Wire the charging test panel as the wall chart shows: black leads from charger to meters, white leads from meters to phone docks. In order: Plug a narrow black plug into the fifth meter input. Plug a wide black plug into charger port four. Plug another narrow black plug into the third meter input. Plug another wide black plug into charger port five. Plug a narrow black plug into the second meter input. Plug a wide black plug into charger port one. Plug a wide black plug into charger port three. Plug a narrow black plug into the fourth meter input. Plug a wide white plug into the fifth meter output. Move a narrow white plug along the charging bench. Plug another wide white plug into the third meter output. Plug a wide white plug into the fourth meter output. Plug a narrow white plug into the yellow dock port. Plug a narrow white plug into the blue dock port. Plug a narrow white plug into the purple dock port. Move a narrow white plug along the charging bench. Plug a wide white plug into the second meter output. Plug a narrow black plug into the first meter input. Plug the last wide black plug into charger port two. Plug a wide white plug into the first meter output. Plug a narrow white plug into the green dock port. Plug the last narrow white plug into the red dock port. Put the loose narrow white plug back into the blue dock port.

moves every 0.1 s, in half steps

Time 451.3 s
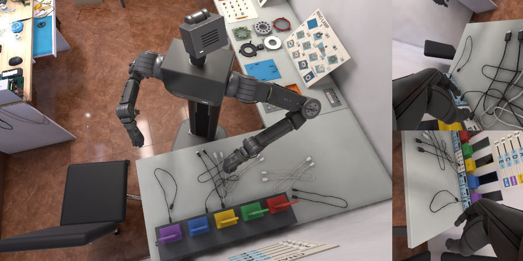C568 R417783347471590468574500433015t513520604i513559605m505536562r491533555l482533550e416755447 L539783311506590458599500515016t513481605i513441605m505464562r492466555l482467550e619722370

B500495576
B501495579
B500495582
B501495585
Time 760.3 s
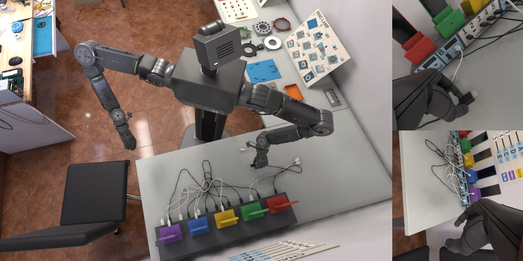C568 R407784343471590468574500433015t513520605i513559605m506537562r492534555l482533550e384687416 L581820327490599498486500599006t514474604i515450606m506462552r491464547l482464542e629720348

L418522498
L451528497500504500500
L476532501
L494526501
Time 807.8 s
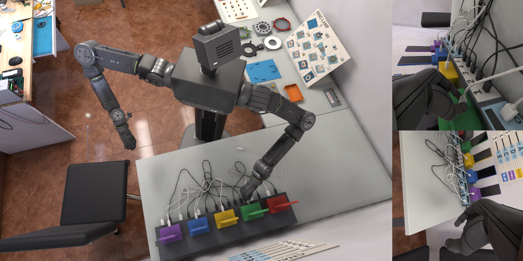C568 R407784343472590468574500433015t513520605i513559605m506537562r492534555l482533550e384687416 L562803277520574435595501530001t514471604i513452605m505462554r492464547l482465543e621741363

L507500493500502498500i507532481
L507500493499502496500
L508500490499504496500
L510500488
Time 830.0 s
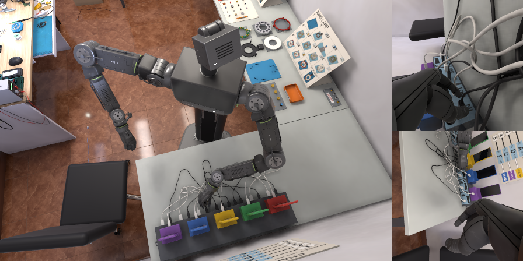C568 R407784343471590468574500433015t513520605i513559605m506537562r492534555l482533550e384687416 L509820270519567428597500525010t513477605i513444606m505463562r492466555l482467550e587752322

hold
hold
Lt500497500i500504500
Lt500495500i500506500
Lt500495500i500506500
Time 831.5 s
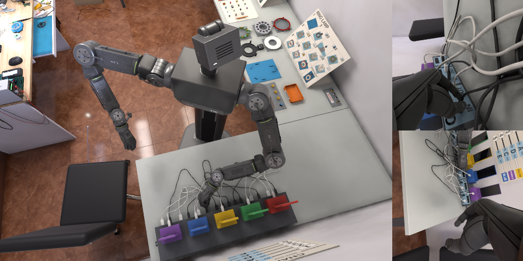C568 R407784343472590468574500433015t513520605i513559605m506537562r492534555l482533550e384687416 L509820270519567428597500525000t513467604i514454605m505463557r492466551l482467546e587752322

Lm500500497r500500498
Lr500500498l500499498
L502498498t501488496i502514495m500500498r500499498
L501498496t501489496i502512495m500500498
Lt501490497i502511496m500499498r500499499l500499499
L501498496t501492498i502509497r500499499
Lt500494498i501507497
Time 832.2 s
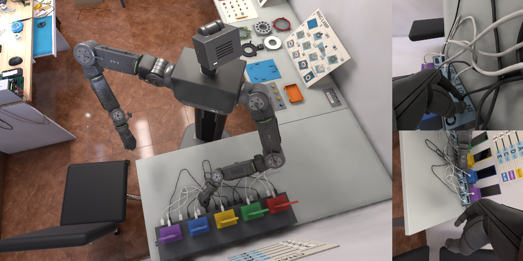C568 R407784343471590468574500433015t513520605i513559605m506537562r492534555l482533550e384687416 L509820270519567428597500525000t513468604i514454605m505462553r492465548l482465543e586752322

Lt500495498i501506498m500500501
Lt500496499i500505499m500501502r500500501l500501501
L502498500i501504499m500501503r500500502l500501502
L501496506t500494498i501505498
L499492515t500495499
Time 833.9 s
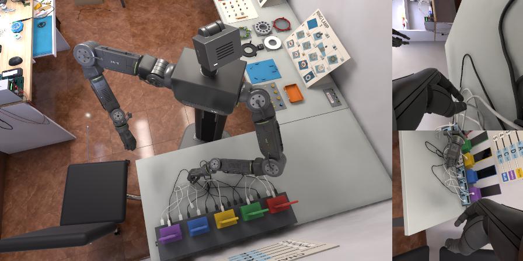C568 R407784343471590468574500433015t513520605i513559605m506537562r492534555l482533550e384687416 L489820304469570436590500456000t512468605i514454606m505463562r492466555l482467549e583744311

L467518561504546497500
L480528534502528498500
L492538514
L499540504i500501500
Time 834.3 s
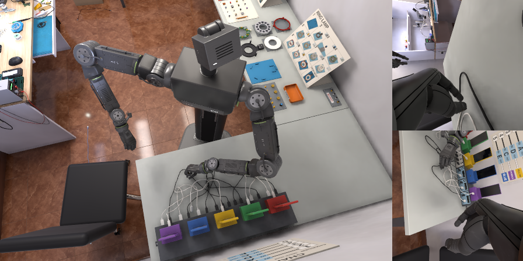C568 R407784343472590468574500433015t513520605i513559605m506537562r492534555l482533550e384687416 L485824310459571442581499442000t512468605i514452606m505463562r492466555l482467550e578745310

L502530502
L502514502
hold
hold
Lt500502500i499497500
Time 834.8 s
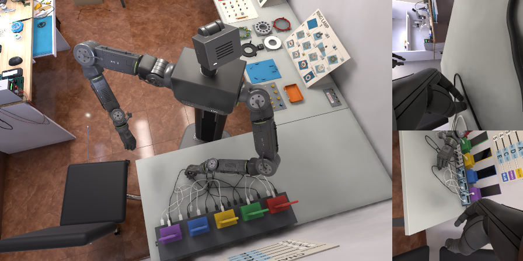C568 R407784343471590468574500433015t513520605i513559605m506537562r492534555l482533550e384687416 L485827311459571442581500442000t512468605i514453606m505463562r492466555l482467550e578748312

Lt500508500i499491500
Lt500512500i499485499
Li499485499
Li500493500
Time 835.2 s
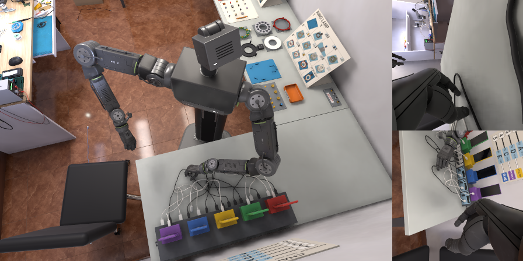C568 R407784343472590468574500433015t513520605i513559605m506537562r492534555l482533550e384687416 L485827311459571442581499442014t512478605i513441605m505463562r492466555l482467550e578748312

Li500500501
hold
hold
L500496500
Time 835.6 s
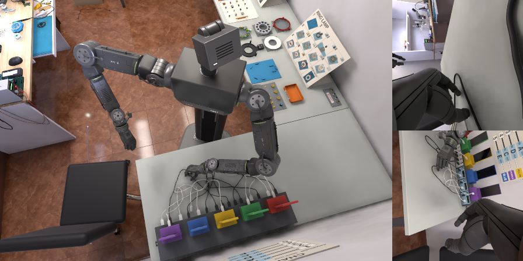C568 R407784343471590468574500433015t513520605i513559605m506537562r492534555l482533550e384687416 L485827311459571442581500442016t512480605i513440606m505463562r492466555l482467550e578748312

L500478500
L500456500500500502500
L502442500
L502442502
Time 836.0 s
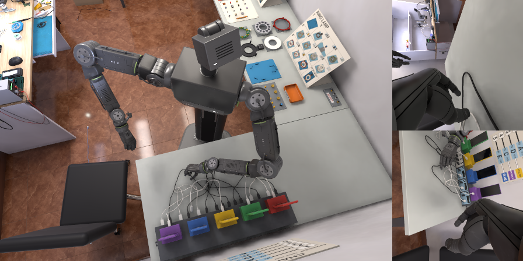C568 R407784343472590468574500433015t513520605i513559605m506537562r492534555l482533550e384687416 L485821310459571442581500442016t512480605i513441606m505463562r492466555l482467550e578743308

L502460502
hold
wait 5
L504498501
hold
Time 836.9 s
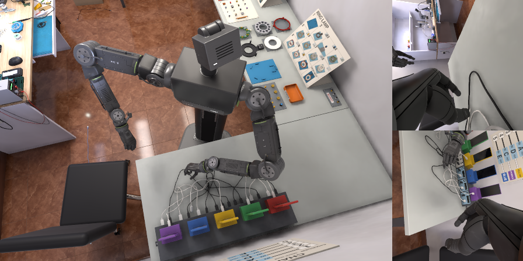C568 R407784343471590468574500433015t513520605i513559605m506537562r492534555l482533550e384687416 L485817310459571443581500442016t512480605i513441606m505463562r492466555l482467550e578740306

hold
hold
L515474501502504498500
L529446501504508497500e518438468
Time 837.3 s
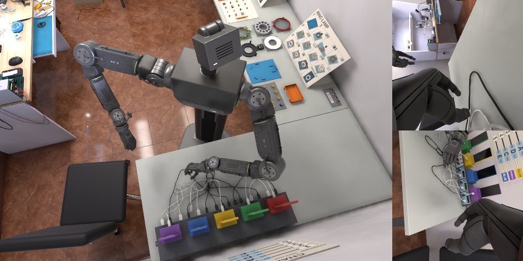C568 R407784343471590468574500433015t513520605i513559605m506537562r492534555l482533550e384687416 L485816311459571443581500441016t512480605i513441606m505463562r492466555l482467550e579739305

L547414499505514495500e530400453
L558396497507516495500e540378455
L563386498507518495500e541364461
L563386498507518495500
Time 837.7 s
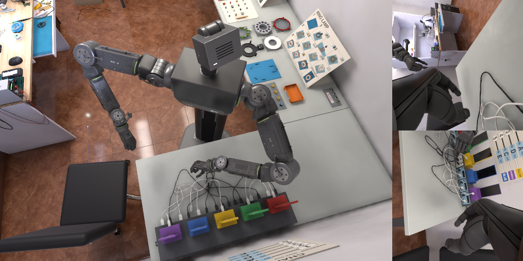C568 R407784343472590468574500433015t513520605i513559605m506537562r492534555l482533550e384687416 L495798310456574450575500434016t512480605i513441606m505463562r492466555l482467550e585720298

L553402500507516495500
L541426500505512495500e525404493
L523456502504508497500
hold
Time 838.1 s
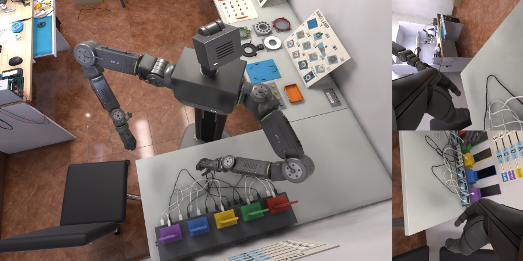C568 R407784343471590468574500433015t513520605i513559605m506537562r492534555l482533550e384687416 L501787310454576455570500429016t512480605i513441606m505463562r492466555l482467550e590703296

hold
L502498500
hold
L504500499500498500500t500497500i500503500
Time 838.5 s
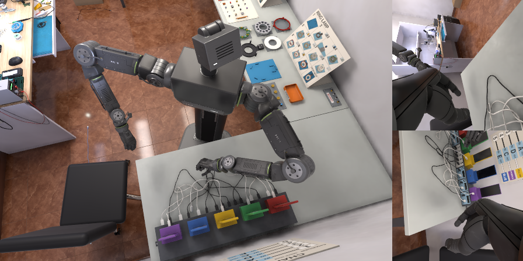C568 R407784343471590468574500433015t513520605i513559605m506537562r492534555l482533550e384687416 L501786310454577455570500429016t512480605i513441606m505463562r492466555l482467550e590702296

L504506491498486500500t501494499i501507499
L504516479496472503500t500497500i500503500
L505526464496456503500
L507534454494442503500i499499500
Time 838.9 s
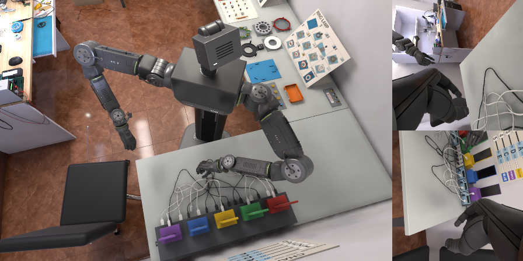C568 R407784343471590468574500433015t513520605i513559605m506537562r492534555l482533550e384687416 L502789306462576447581500442011t513477605i513444606m505463562r492466555l482467550e590705297

L508536446494434503500
L509538443493432503500e487560507
L507540442492432502500e479564506
L507540444492430502500e473568507
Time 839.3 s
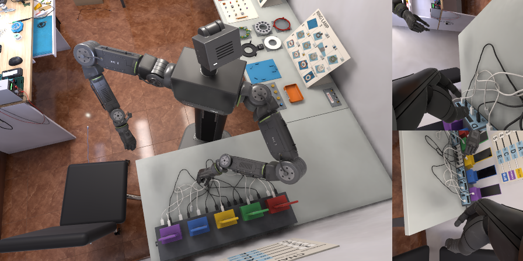C568 R407784343471590468574500433015t513520605i513559605m506537562r492534555l482533550e384687416 L504796295485573434597500477011t512477605i513445605m505463562r492466555l482467550e588714297

L505540442492430502500e472576514
L507540444492432500500e469576516
L508540446492440500500e467568517
L509540451494452499500e471560518
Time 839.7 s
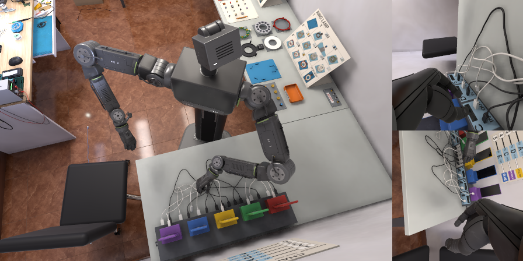C568 R407784343471590468574500433015t513520605i513559605m506537562r492534555l482533550e384687416 L505803285511570430599500515011t512477605i513445605m505463562r492466555l482467550e583726300

L509544453494470499500e485550519
L510550457e493538518
L512554457498494500500
L513554461
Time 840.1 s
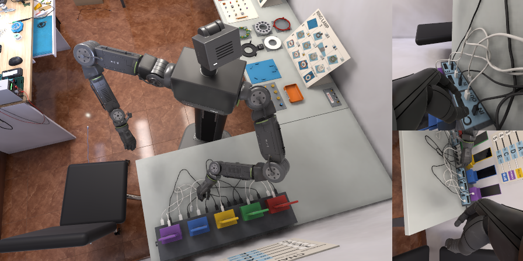C568 R407784343471590468574500433015t513520605i513559605m506537562r492534555l482533550e384687416 L507810278518569430597499525011t512477605i513445605m505463562r492466555l482467550e581733302

L511548463
L510542467
L510534469
L509528474
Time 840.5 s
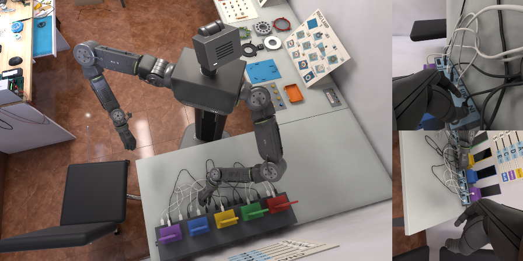C568 R407784343471590468574500433015t513520605i513559605m506537562r492534555l482533550e384687416 L509819272519569430597500525011t512477605i513445605m505463562r492466555l482467550e579736304

L507518484
hold
hold
hold
Lt500496500i500503500
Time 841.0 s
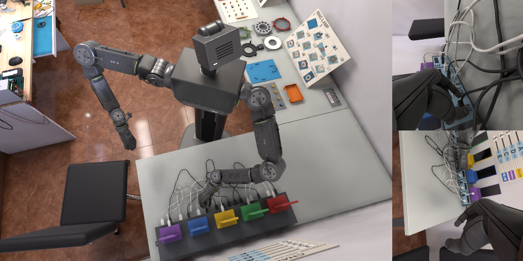C568 R407784343471590468574500433015t513520605i513559605m506537562r492534555l482533550e384687416 L509820270518569430597500525011t512477605i513445605m505463562r492466555l482467550e578737304

Lt500494500i500505500
Lt500494500i501505500
Lt500494500i501506500
Lt500497499i500504499
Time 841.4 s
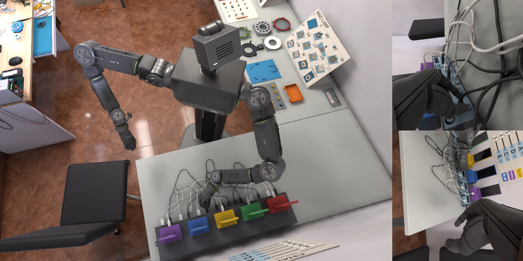C568 R407784343471590468574500433015t513520605i513559605m506537562r492534555l482533550e384687416 L509820270518569430597500525001t513470605i513450606m505463562r492466555l482467550e578737304

Lt501493497i501508497m500500499r500500499l500500499
Lm500500497r500500498
Lt500492498i501508498l500500498
Li501508498m500500497r500500497
Lt501491498m500500497l501499498
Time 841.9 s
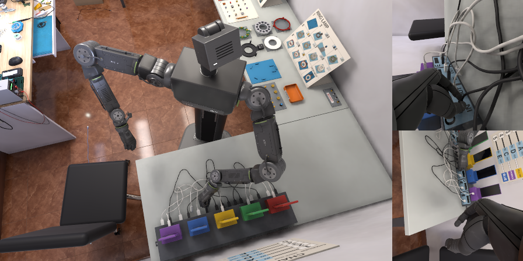C568 R407784343472590468574500433015t513520605i513559605m506537562r492534555l482533550e384687416 L509820270518569430597500525000t513468604i514453605m505463559r492466553l482467548e578737304

Li502509497r500500498l501499498
Lt501493497i502508497m500500497r500500498
Lt500494498i501507498r500500498l500500498
Lt500495498i500506498m500500498r500500498
Lm500500498r499499499l500500498
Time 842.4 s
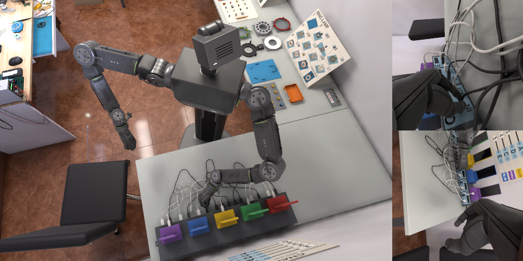C568 R407784343472590468574500433015t513520605i513559605m506537562r492534555l482533550e384687416 L509820270518569430597500525000t513468604i514453605m506463556r492466550l482466545e578737304

Lt501494498r499499499
Lt501493498i501507498
Lt501492497i501508497r500499499l500499499
Lt501491497i502509497m500500499r500499499
Lr500499499
Lm500499499r500499499
L504500497t501493498i501507497r500499499
Lt500494499i500506498
L505500493t500494498i500507497
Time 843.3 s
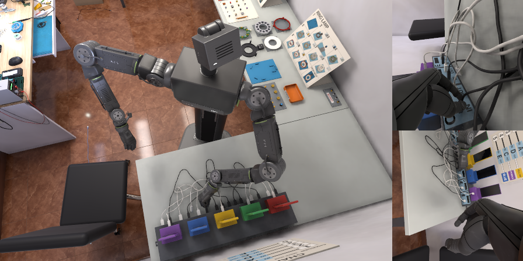C568 R407784343472590468574500433015t513520605i513559605m506537562r492534555l482533550e384687416 L509820270518569430597500525000t513467604i514453605m506462553r492464547l482465543e578737304

L506500491t501492497i501508497
L506498487t501492497
L507498482
L508500480t501490496i501510496
